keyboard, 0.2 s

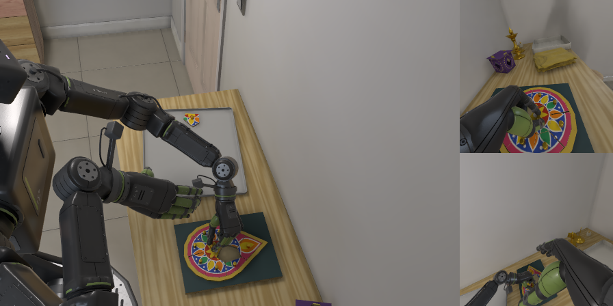R -55 815 596, 27 68 68, 91 6 -42, 96, tips 15 -12 123, 21 106 124, 4 106 125, -13 107 122, -28 104 102. L 48 1229 687, -36 90 -26, -55 3 84, 1, tips 16 -35 125, 16 -58 126, 6 -45 64, -10 -42 57, -22 -41 52. Base. Camera 1264, 6 77 64, 100 -8 0

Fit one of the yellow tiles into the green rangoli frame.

L> z5 thumb 0 2 0 index -1 -3 0
